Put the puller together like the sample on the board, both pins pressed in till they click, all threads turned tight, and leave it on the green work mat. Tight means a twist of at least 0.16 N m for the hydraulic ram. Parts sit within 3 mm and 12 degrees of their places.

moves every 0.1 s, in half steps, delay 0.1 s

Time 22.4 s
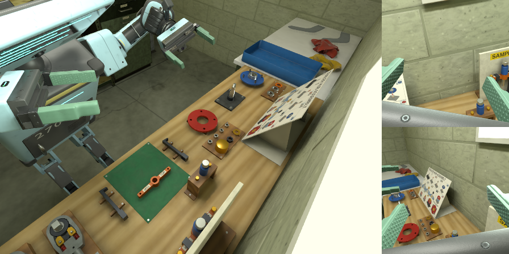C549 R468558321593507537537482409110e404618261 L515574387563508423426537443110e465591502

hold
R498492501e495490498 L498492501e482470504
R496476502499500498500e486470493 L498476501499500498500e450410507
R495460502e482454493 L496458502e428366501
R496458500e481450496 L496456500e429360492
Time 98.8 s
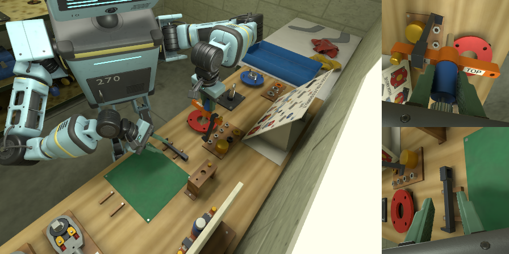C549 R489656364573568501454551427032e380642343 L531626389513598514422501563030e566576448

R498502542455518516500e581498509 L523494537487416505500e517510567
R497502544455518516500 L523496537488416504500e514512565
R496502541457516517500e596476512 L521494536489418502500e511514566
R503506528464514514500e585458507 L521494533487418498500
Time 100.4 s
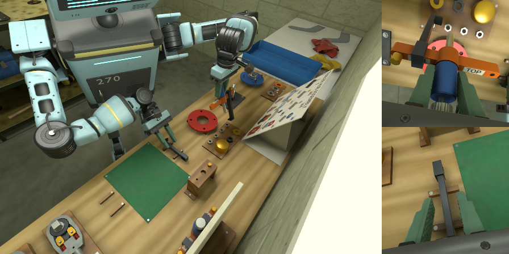C549 R496666372555568452435500424032e410628344 L542626407503600498433500426030e571584478

R508512496500498500500
R516518491
R518522488500498500500
R518522488
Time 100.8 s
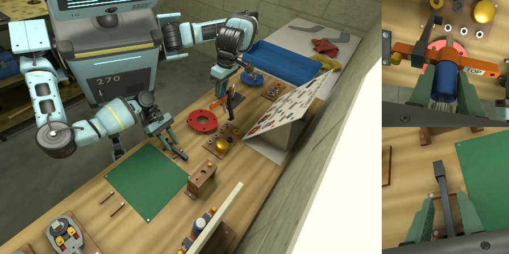C549 R499670370556568453436500424032e410629345 L542626407503600498433500426030e571584478

R516520487
R511514491
R506508495
R502504497
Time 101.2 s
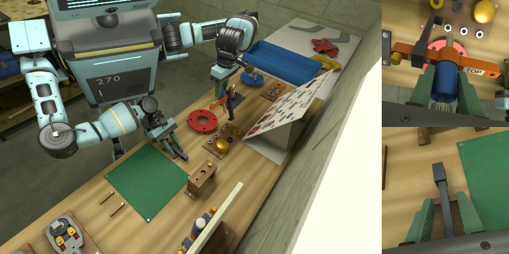C549 R502673368556568453436500423032e411630345 L542626407503600498433500426030e571584478

hold
hold
R499500502500500500468
hold
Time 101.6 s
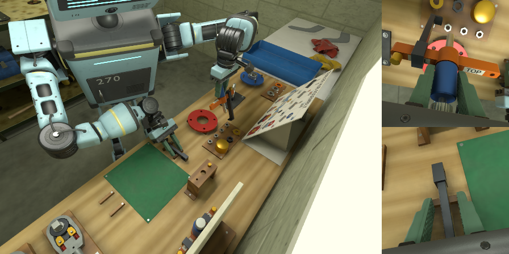C549 R502673367556568453436500423024e411630345 L542626407503600498433500426030e571584478

hold
R500498500
hold
hold
R500490500
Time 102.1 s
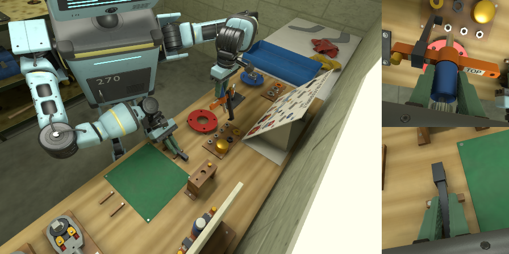C549 R502673367556568453436500423011e411630345 L542626407503600498433500426030e571584478

R500478500500498500500
R508460496502488501500
R517444490502476504500e489450478
R530436481502458508500e481434470 L497492498500498500500
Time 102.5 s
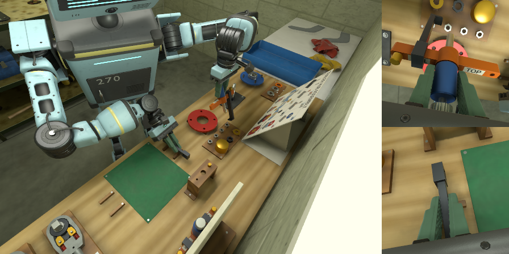C549 R504665366559570459443499418011e409624343 L542626407503600498433500426030e571584478

R540438477502444511500e476430471 L493492496502496501500
R541442472505440511500e477434477 L485486487504488508500
R540444474504440508500e482438483 L475482480505480513500
R529450476504442501500e480454487 L468478473506476516500
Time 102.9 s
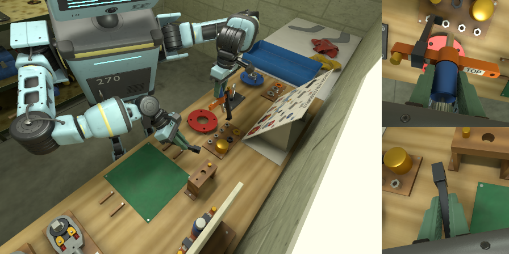C549 R513653361565575488483499401011e405610338 L539624404496600501440498420030e571582474

R516454477506448492500e472466488 L463474470508472520500
R505458475508452488500 L459474467510470521500
R497462476510454482500 L459474467509470523500
R489466478510454475500 L459474467509468523500
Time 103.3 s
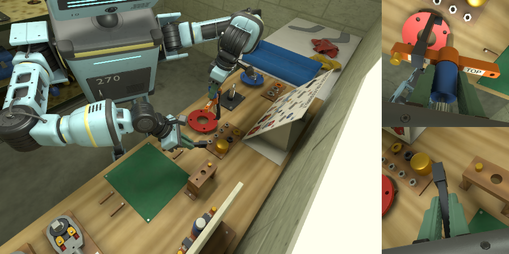C549 R515644355570569518521504402011e399607336 L530620397479598505460496409030e570578466

R485462475509454472500e477570501 L459472465509468523500
R484458474512450472500e502586516 L455470462509466526500
R479458474513450470500e517574521 L454470461510464528500
R480454477516456462500 L452468460506462531500
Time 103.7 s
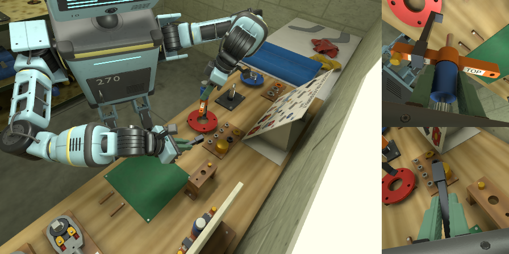C549 R511635349571550549555504416011e398623338 L520614389459591504486498401030e569576459

R483452479520468456500 L448468460500458532500
R488448482528486451500 L444468462495458533500
R491446484537504450500 L444468465492458533500
R493446486541514450500 L447468464492458533500
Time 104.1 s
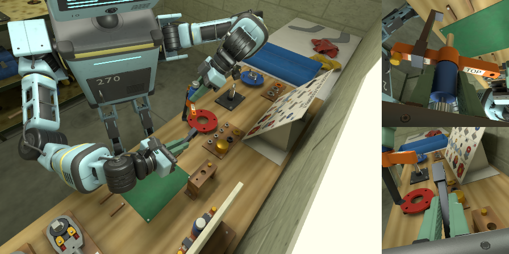C549 R508624344576511564564499424011e399635343 L508609380440579485519496402030e569578459

R491450489540516452500 L450468463489458534500
R487460498531514461500 L452468465490460532500
R484472509522510474500 L456470468491462530500
R483484515512504486500 L468476476491470523500
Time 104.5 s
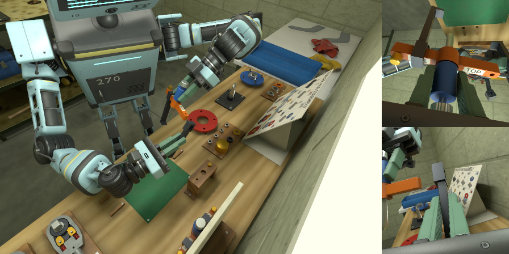C549 R506616343580474554556501417011e397649351 L497603371432562460549498413030e570579462

R486494517 L480482487494482515500
R492498512501500498500 L492488494496492509500
hold
hold
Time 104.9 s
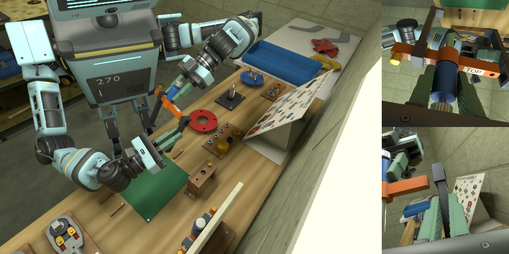C549 R504615346580471553555502417011e395652352 L495602369432556453556500417030e570579462

hold
L499494502
hold
R499502504499500497500 L499494502499500504500
R500504507
R502504508499500497500
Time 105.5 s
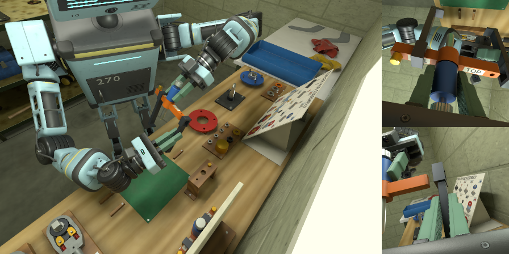C549 R504616346580470553555501417011e395653353 L495601369431555453556500417030e570580462

R500502510498500496500
R496502509499500497500
R494500508
R494500508
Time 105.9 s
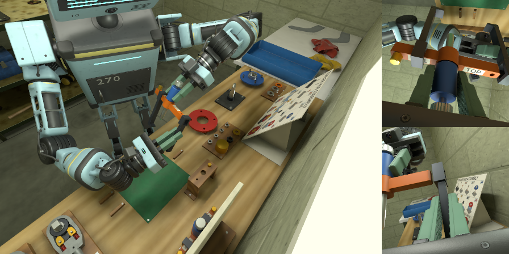C549 R504616348579469553555499417011e395654354 L495601369431555453556500417030e570580462

R494500508
R494498508 L504496498
R494498508 L506496495
R496500509 L504496493
